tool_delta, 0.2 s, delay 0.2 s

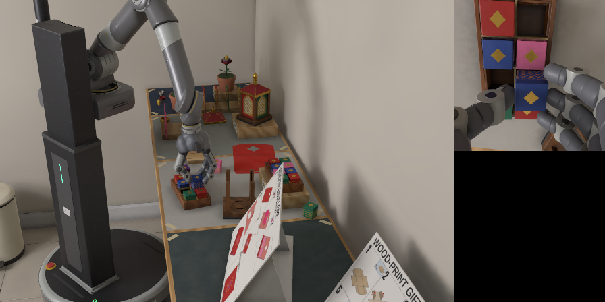R -108 998 1804, 6 100 2, 94 -6 34, 32, tips 0 -27 176, 30 24 177, 0 28 178, -30 21 177. Base. Camera 1087, 0 45 89, 100 0 0

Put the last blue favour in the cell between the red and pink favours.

R500499516500500500485t500504499i500500500m500492498r500500500 B500500500
